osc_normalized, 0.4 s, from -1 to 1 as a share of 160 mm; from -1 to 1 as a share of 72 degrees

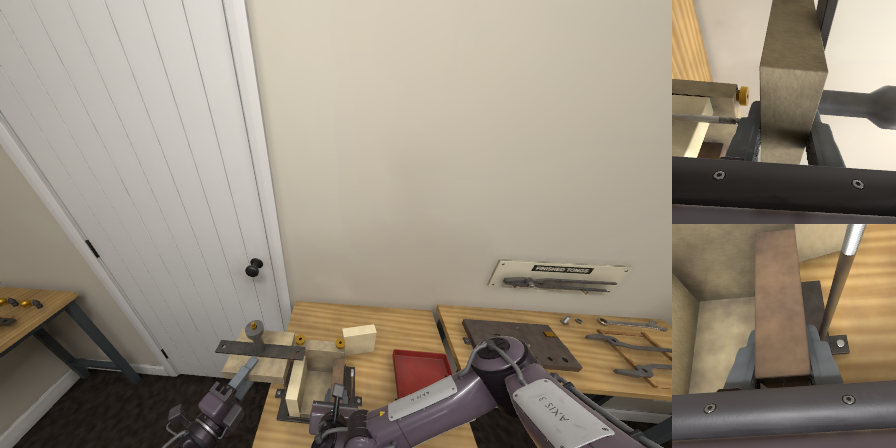R 438 -40 87, 75 -14 -65, -19 -98 0, 32. L 465 166 222, 86 -52 0, 0 0 100, 32. Base. Camera 147 -7 816, 86 -9 -51, -10 -99 0

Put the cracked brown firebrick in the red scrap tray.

[-0.066, 0.020, 0.461, 0.000, 0.000, 0.000, 0.73, 0.000, 0.000, 0.000, 0.000, 0.000, 0.000, 0.73, 0.000, 0.000, 0.000]
